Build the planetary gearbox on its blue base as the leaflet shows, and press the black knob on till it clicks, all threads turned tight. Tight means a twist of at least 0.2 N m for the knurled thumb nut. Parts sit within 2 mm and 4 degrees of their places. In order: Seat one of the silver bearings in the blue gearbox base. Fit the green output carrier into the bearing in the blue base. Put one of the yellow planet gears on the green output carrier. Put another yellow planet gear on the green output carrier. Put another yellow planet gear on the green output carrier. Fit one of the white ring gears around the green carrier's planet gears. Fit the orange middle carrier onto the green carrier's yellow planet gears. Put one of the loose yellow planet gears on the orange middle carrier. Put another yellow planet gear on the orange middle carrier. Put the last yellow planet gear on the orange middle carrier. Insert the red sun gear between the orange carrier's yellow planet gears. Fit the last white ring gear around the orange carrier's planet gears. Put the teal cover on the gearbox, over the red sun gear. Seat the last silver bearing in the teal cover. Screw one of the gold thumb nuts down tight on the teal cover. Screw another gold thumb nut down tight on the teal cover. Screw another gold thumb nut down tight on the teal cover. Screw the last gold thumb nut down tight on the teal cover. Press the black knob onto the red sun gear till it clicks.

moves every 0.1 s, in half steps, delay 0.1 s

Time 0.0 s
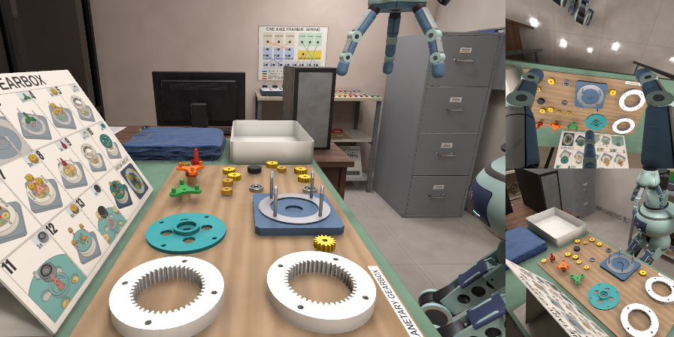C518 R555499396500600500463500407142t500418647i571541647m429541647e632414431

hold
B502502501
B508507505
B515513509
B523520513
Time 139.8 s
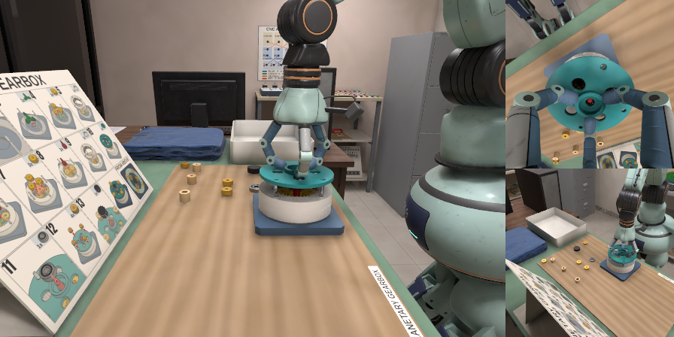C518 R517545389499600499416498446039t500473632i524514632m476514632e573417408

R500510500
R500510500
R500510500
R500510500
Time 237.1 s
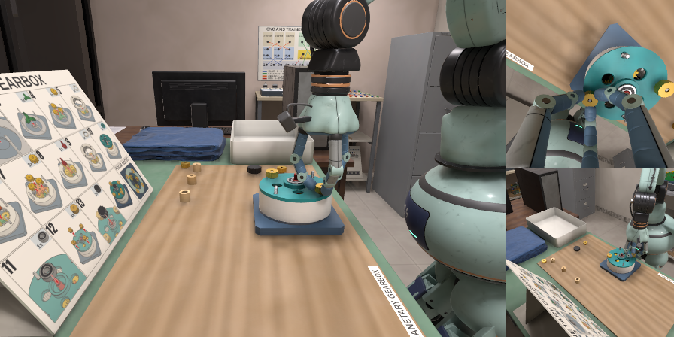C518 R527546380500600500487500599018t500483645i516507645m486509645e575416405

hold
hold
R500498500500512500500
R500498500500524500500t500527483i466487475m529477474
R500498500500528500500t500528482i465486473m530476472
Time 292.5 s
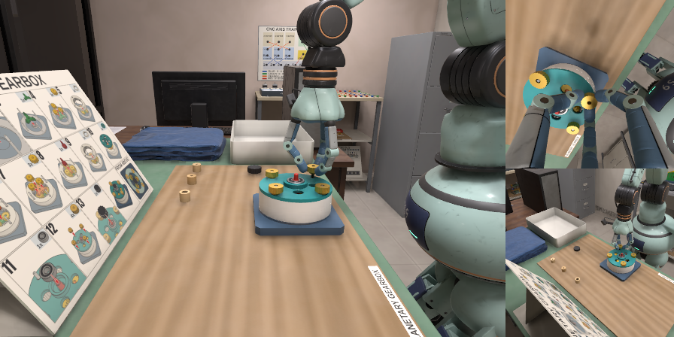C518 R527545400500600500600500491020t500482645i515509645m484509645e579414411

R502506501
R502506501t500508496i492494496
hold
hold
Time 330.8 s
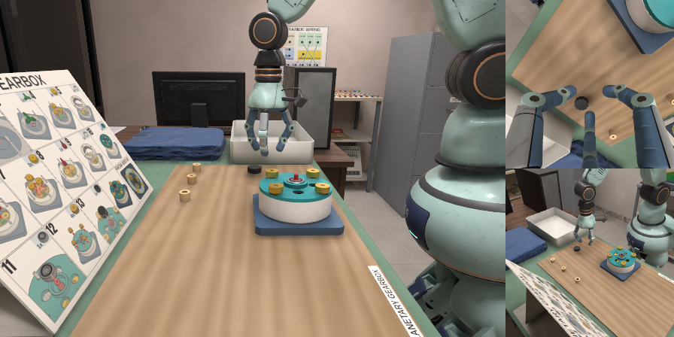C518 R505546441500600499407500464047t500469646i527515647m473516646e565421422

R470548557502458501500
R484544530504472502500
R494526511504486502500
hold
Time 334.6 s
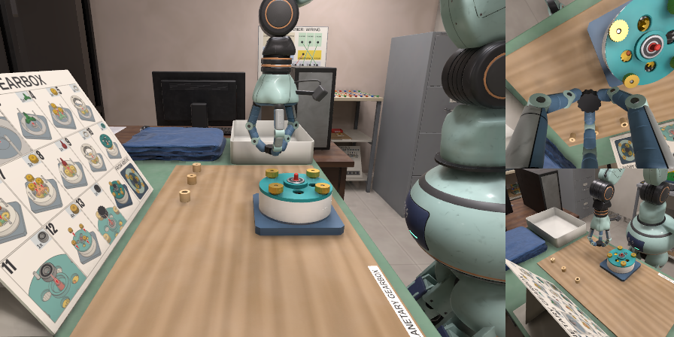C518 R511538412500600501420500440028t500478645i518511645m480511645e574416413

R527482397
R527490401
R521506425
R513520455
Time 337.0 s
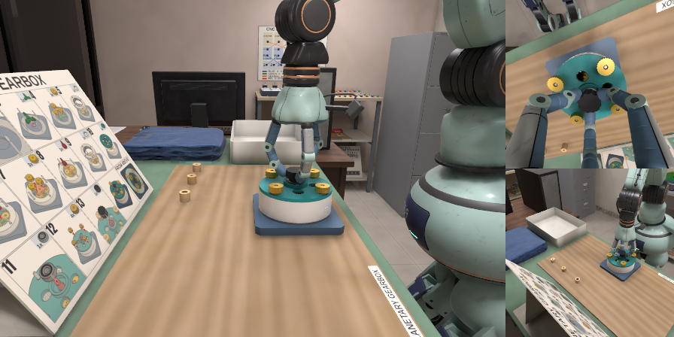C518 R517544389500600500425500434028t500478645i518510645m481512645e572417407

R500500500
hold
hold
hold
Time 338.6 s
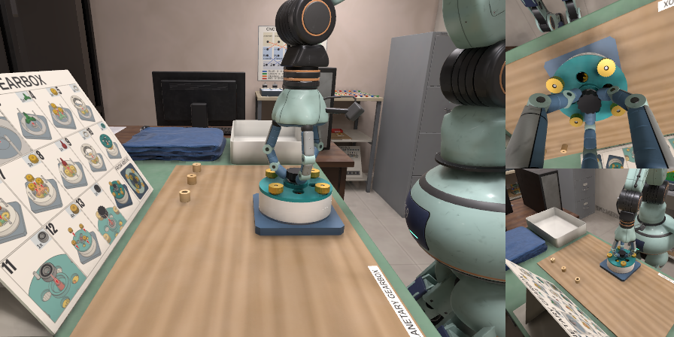C518 R517545389500600500425500434028t500478645i519510645m481512644e572417407

Ri477487486m522487488
hold
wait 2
R500500500
R500498500
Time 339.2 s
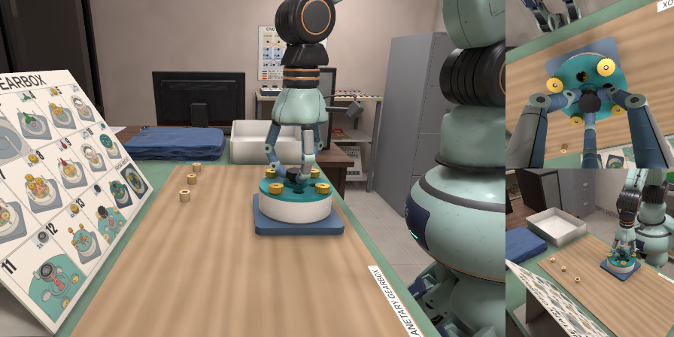C518 R517544389500600500425500434028t500478645i519510645m481512644e572417407

R500496500
hold
R500496500
hold
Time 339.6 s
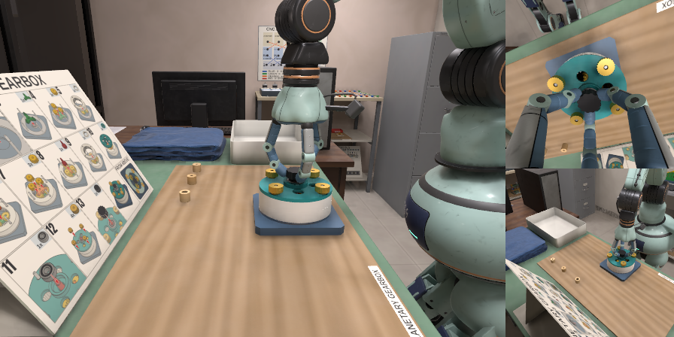C518 R517544389500600500425500434028t500478645i518510645m481511645e572417407

hold
R500500500
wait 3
Rt500515493i480489489m520489489
R500498500t500506497i491495496m509495496
Rt500499500i501500500m499500500
Rt500497500i502501500m498501500
Rt500496500i504502500m496502500
Rm497502500
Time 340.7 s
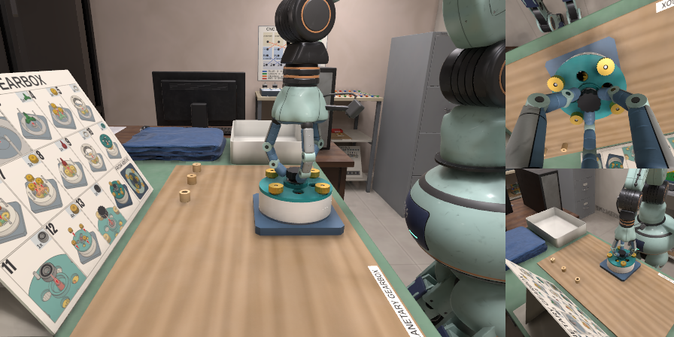C518 R517544389500600500425500434032t500475646i520511646m479512645e572417407

Ri503502500
Rt500498501i504503501m498502501
Rt500498501m498501501
Rt500497501i503502501m498501501
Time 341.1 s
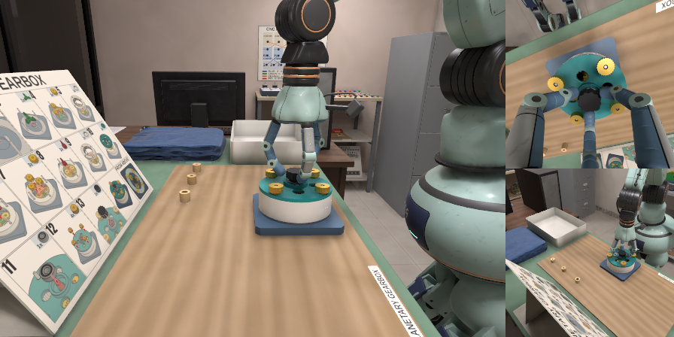C518 R517544389500600500425500434039t500472646i524513646m476514645e573417407

R500498500
R500488500m498501500
R500474500i501501500
R500446500m499501500
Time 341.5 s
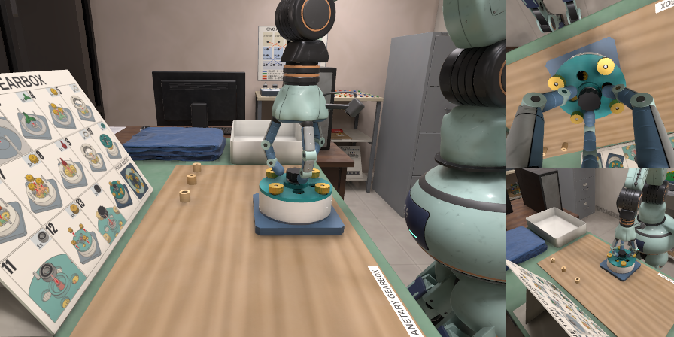C518 R517543389500600500425500434044t500470646i526515647m474515646e573416407

R500418500t500498500i502502500m498501500
R512404499i502501500
R525402500t500498500
R530418500
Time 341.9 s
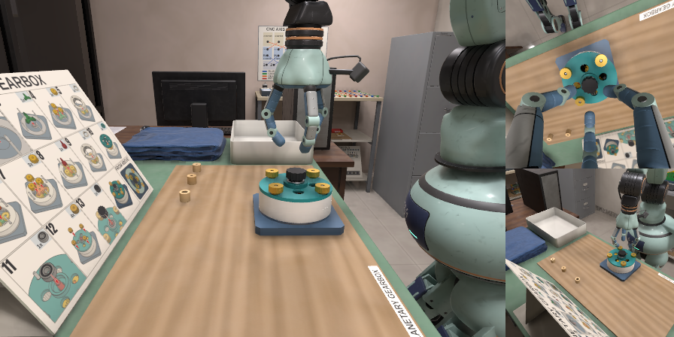C518 R518527389500600500425500434048t500468647i528516647m472516646e585412411

R524442501
R513470500
R504488500
hold
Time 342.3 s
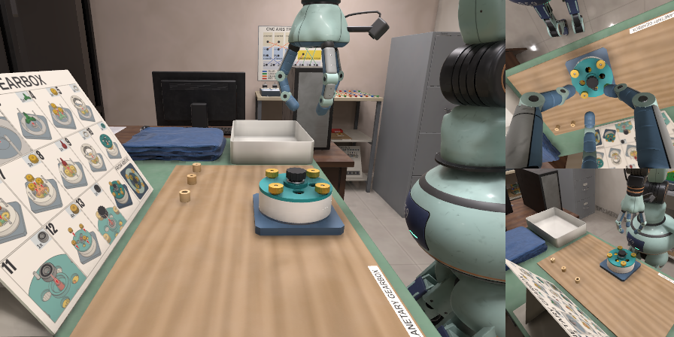C518 R523513389500600500425500434050t500467647i528516647m472516646e596410414

hold
hold
hold
hold
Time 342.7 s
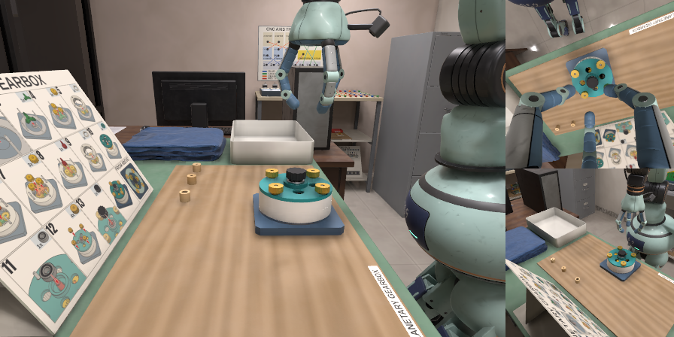C518 R524513389500600500425500434050t500467647i528516647m472516646e596410414

hold
hold
hold
hold
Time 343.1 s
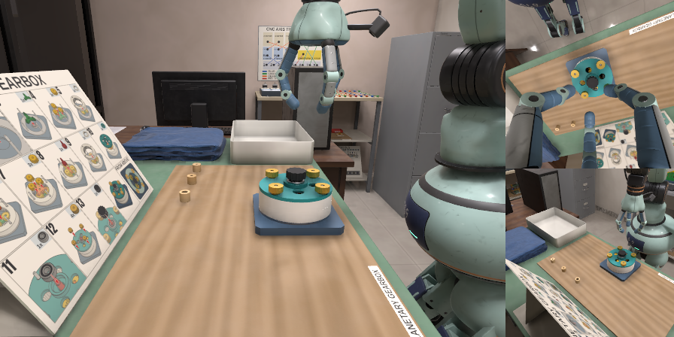C518 R523513389500600500425500434050t500467647i528516647m472516646e596410414

done
